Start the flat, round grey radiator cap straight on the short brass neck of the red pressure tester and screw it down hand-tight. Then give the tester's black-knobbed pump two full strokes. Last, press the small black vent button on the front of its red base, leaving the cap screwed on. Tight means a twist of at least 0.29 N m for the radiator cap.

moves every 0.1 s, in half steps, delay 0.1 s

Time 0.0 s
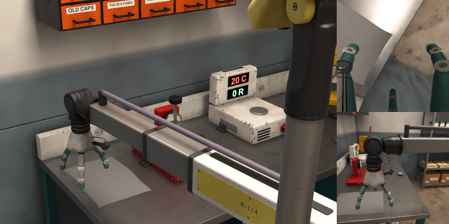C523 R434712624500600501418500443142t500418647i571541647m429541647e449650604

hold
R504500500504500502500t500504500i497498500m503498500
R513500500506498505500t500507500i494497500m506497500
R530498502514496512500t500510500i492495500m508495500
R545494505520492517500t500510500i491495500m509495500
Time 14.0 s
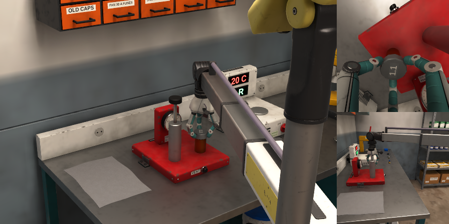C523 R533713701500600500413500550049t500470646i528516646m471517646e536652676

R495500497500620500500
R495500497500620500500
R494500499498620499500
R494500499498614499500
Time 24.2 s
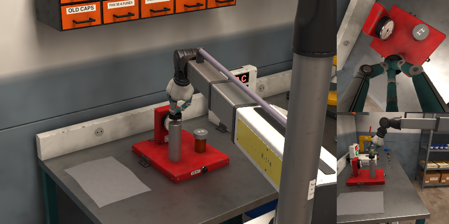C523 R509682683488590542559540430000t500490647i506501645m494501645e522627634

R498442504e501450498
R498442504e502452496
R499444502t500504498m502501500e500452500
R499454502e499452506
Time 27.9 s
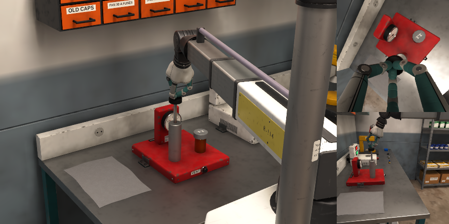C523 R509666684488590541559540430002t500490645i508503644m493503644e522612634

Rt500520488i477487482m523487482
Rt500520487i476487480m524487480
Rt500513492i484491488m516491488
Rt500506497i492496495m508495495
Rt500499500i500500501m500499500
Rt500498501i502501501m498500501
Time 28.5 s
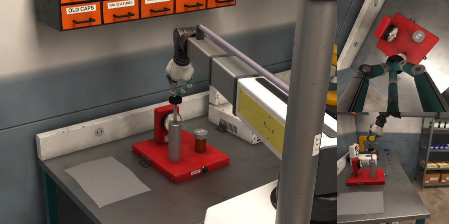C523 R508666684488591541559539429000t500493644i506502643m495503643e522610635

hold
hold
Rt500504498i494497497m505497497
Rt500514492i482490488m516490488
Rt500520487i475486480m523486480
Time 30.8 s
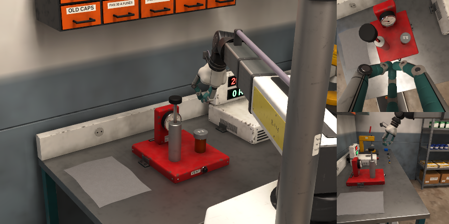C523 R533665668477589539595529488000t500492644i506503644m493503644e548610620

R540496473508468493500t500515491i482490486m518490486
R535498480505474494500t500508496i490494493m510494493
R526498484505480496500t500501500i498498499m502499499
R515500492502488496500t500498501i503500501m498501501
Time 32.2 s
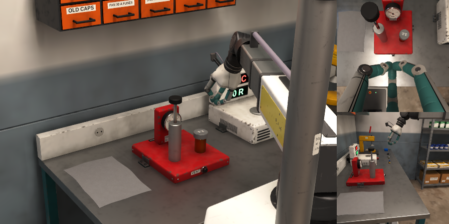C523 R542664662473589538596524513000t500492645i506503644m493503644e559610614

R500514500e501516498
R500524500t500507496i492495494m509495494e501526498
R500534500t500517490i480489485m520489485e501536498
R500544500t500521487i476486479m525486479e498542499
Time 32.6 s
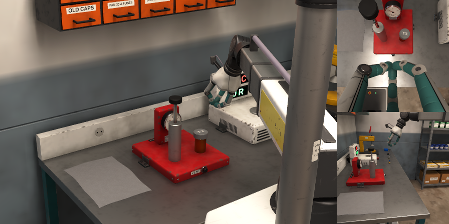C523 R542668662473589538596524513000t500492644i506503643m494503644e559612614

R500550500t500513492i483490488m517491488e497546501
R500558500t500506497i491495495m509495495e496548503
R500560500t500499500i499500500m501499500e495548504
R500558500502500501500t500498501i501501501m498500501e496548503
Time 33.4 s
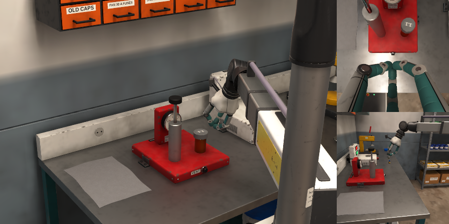C523 R542688662474589537597523512001t500490645i507503644m492503645e559631615

R500558500t500522485i474486477m526485477e499548502
R500558500t500516491i481489486m519489485e499548502
R500558500t500509496i489494493m511494493e500548500
R501554498t500502499i497498499m504498498e501548498
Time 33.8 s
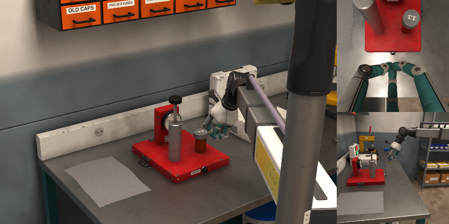C523 R542698662474589537597523512000t500493644i505503643m494502643e559641615

R500558500t500498500i502501501m499501501e500548500
R500558500t500498500m499501501e499548502
R500558500e499548502
R500556500t500505497i494497496m506497496e500548500
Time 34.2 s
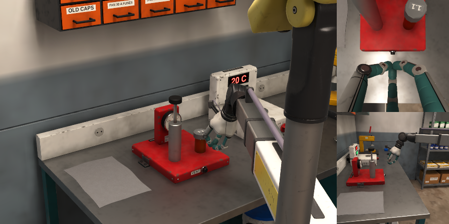C523 R542708662474589537597523512002t500490644i508504644m493503645e559651615

R500558500t500515492i482490487m518490487e500548500
R500556500t500522486i474485478m526485477e500548500
R500558500t500515491i481489486m519489485e500548500
R500556500t500508495i489494493m512494492e500548500
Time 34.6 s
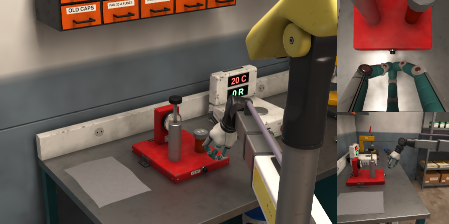C523 R542718662474589537597523512000t500493643i505503643m495502643e559661615

R500556500t500502499i497499499m503498498e500548500
R500558500t500498501i502501501m498501501e500548500
R500556500i501501501e500548500
R500552500e501548498
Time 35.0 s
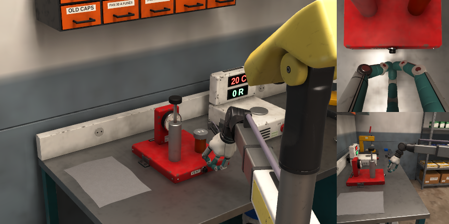C523 R542728662474589537597523512001t500491644i507504644m493504644e559671615

R500542500t500502499i497499499m503498499e504546493
R500532500t500512494i485491490m515492490e503534495
R500518500t500520487i476486479m525486479e502520496
Rt500517489i479488483m521488483
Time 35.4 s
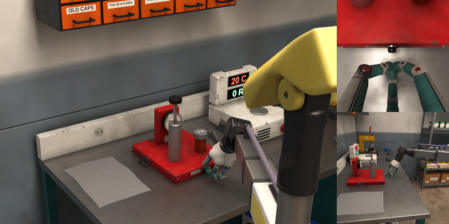C523 R542735662473588538596524513000t500493644i506503644m494503644e559680614

Rt500510494i487492491m513492491
Rt500503498i495497497m505497497
Rt500498501i502500501m498501501
Rt500498501
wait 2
Rt500510494i489493492m513493492
Rt500518488i479487482m524487482
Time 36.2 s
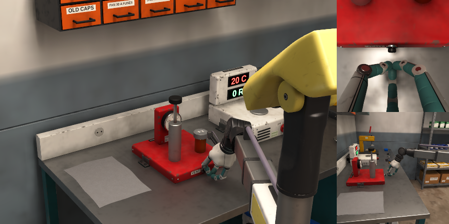C523 R542736662473588538596524513001t500491645i507503644m492504644e559681614

Rt500518488i479487482m523487482
Rt500511494i487492490m515492490
R499500502t500504498i494496497m507497496
R495500506t500498501i503501502m499501501
R489500512t500498501m499501501
R484500519
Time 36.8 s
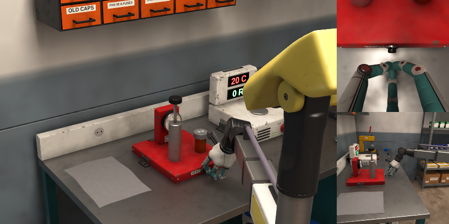C523 R542736663473588538596524513000t500491644i507502644m494503644e559681615

R483500520t500501499i499499499m502500499
R486500520t500511494i486492491m514492491
R488500514t500520488i476487481m524486481
R493500510t500518489i479487483m522487482
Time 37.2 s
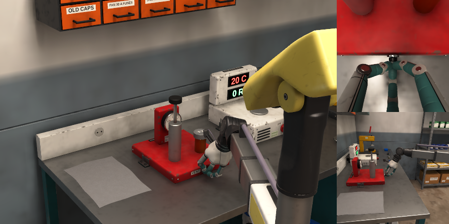C523 R539736666473588538596523513000t500491644i507503644m494503644e556681618

R494500508t500520488i476486480m525486479
Rt500521487i475485479m526485478
hold
Ri474484479
Rt500521487m527484478
R497500505
R507494490506500505500t500515491i480487484m521487483
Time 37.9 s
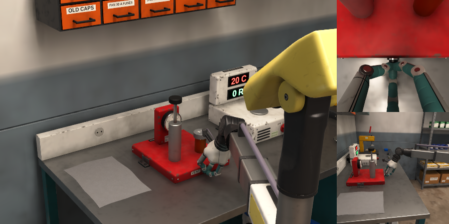C523 R538736667473589538596523513000t500494644i505503644m495503644e556681619

R522484471515500510500t500497498i498498496m503498495
R535480448517500511500t500484501i517509502m484509501
R542486439512500508500t500480502i521512503m479512502
R533494454t500480503
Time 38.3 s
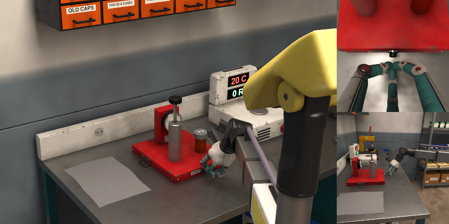C523 R541733662469584544595527515003t500489644i508504643m492504643e561681610

R516498477i510506501
hold
hold
hold
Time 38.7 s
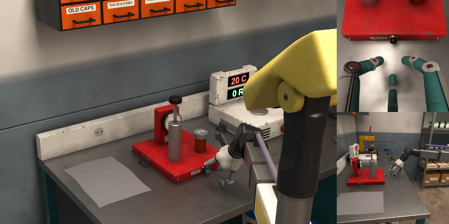C523 R545732656468583546595528515044t500470647i526514647m474515646e565681603

R500498500
R500488500e500488500
R500470500e500470500
R500454500e501458498
R500442500e502450496
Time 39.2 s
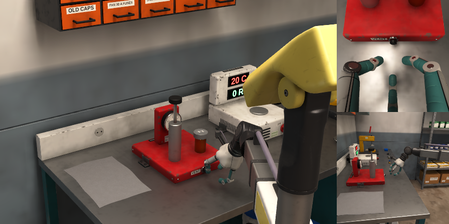C523 R545730656468583546595528515045t500469647i526515646m474515647e565679603

R500440500e503452495
R500446500e502452496
R500456500e496454503
Re496472503
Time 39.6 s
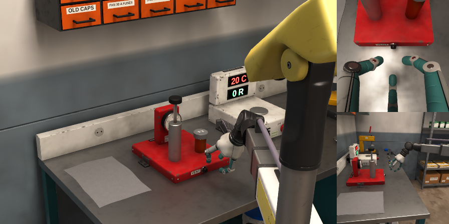C523 R545719656467582547594529516045t500469647i526515646m474515647e566669603

R500492500
hold
hold
hold
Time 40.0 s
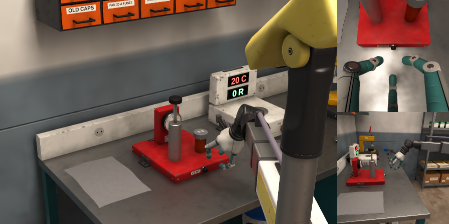C523 R545716656468583546595528515045t500469647i526515646m474515647e565665603

hold
hold
hold
hold
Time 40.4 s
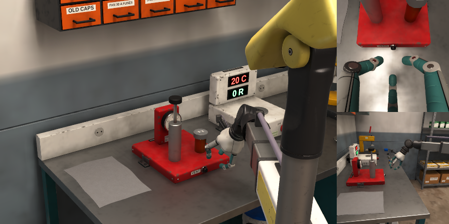C523 R545716656468583546595528515045t500469647i526515646m474515647e565665603

hold
hold
hold
hold
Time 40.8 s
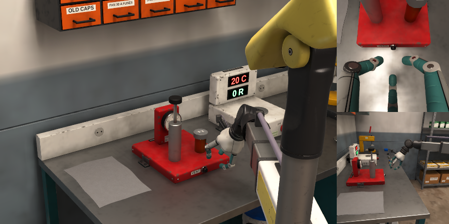C523 R545716656468583546595528515045t500469647i526515646m474515647e565665603

done
